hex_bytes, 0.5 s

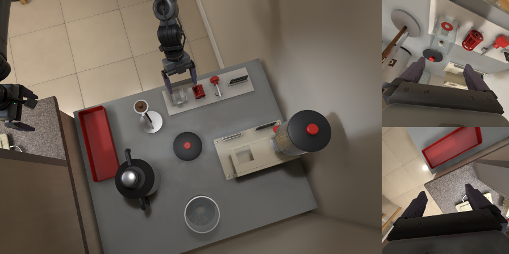R -503 782 216, 1 100 -1, 4 -1 -100, 94. L -34 952 375, 18 82 -54, 90 9 42, 94. Base. Camera 1111, 0 98 21, 100 0 0

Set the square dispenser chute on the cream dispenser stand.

800800800800800800000A1573F8018436639F7000800800800
